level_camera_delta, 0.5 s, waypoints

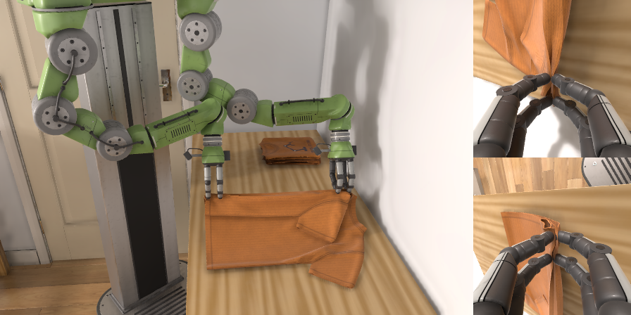R -71 672 1036, 3 89 -46, -7 46 88, 1, tips 18 -4 146, 18 12 146, -18 8 146, -18 -8 147. L 334 670 1066, 4 89 -46, -7 46 89, 0, tips 18 6 147, 18 -10 147, -18 -6 147, -18 8 147. Base. Camera 1554, 0 46 89, 100 0 0

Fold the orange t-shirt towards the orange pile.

R501501494501500500499t500528482i500460473m500460472r500539472 L501501494501500500500t500470481i500541470m500541469r500460471 B481514500
